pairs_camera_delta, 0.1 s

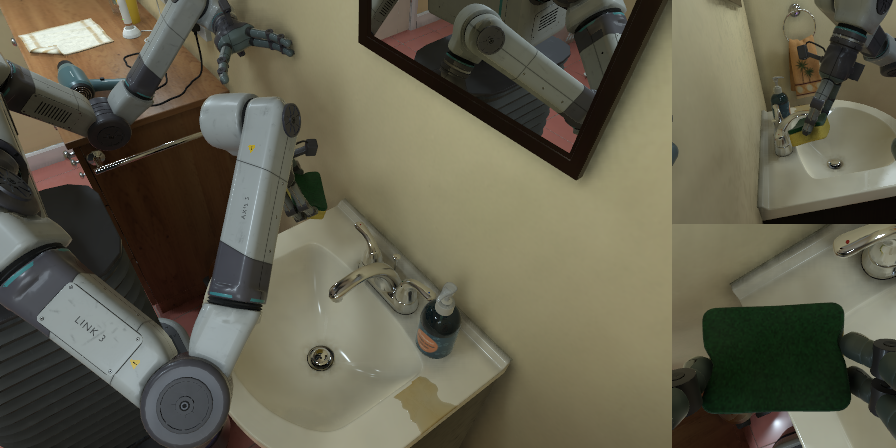R -63 -59 866, 37 38 85, 21 86 -47, 76, tips 0 -51 145, 12 41 147, -12 43 147. L -164 -333 951, 51 67 -54, -85 50 -18, 126, tips 0 75 145, 12 -74 147, -12 -74 146. Camera 735, 0 -69 -72

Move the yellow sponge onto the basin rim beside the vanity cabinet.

R: position x=+5 y=+14 z=-46 rotation rx=+0.0 ry=-3.2 rz=+0.3 grip=-15 thumb thumb_x=+0 thumb_y=+3 thumb_z=+0 index index_x=+0 index_y=-2 index_z=+0 middle middle_x=+0 middle_y=-3 middle_z=+0 | L: position x=+0 y=+0 z=+0 rotation rx=+0.0 ry=+0.0 rz=-0.1 middle middle_x=+0 middle_y=-5 middle_z=-2
